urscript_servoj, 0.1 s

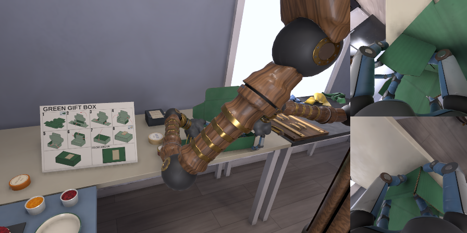R joints 58 43 -119 129 10 -98 -11, 505 -84 55, 45 -5 -89, 10 100 -1, 22, tips 0 -20 179, 65 0 178, -5 21 176, -104 5 182. L joints 76 35 -94 96 88 -79 -78, 562 128 50, -6 -82 -57, 4 57 -82, 52, tips 0 42 178, 83 0 184, 0 -30 179, -103 -2 180. Torso joints 397. Base. Camera -239 662 632, 84 -32 -44, -34 -94 4
servoj([1.0054, 0.7532, -2.0712, 2.2534, 0.1825, -1.7126, -0.1927]) # right
rq_move(227) # right
set_thumb([0.000, -0.020, 0.179]) # right
set_index([0.065, 0.000, 0.178]) # right
set_middle([-0.005, 0.021, 0.176]) # right
set_ring([-0.104, 0.005, 0.182]) # right
servoj([1.3349, 0.6085, -1.6342, 1.6796, 1.5416, -1.3772, -1.3629]) # left
rq_move(187) # left
set_thumb([0.000, 0.042, 0.178]) # left
set_index([0.083, 0.000, 0.184]) # left
set_middle([0.000, -0.030, 0.179]) # left
set_ring([-0.103, -0.002, 0.180]) # left
set_torso([0.397])
set_base([0.000, 0.000, 0.0000])

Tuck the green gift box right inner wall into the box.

servoj([1.0131, 0.7499, -2.0780, 2.2571, 0.1596, -1.7184, -0.1722]) # right
rq_move(251) # right
set_thumb([0.000, -0.020, 0.180]) # right
set_middle([-0.002, 0.009, 0.169]) # right
set_ring([-0.111, -0.004, 0.179]) # right
servoj([1.3452, 0.6029, -1.6387, 1.6746, 1.5388, -1.3746, -1.3758]) # left
rq_move(168) # left
set_thumb([0.000, 0.057, 0.181]) # left
set_index([0.075, 0.000, 0.184]) # left
set_ring([-0.097, -0.002, 0.182]) # left
set_base([0.000, 0.000, -0.0001])
